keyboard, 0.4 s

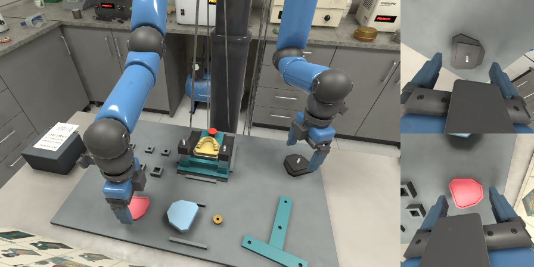R -172 521 306, 0 100 0, -10 0 -100, 80. L 288 500 448, 0 100 0, -27 0 96, 92. Base. Camera 1445, 0 68 73, 100 1 0

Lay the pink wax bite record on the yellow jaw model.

R> f17 w1 q1 x22
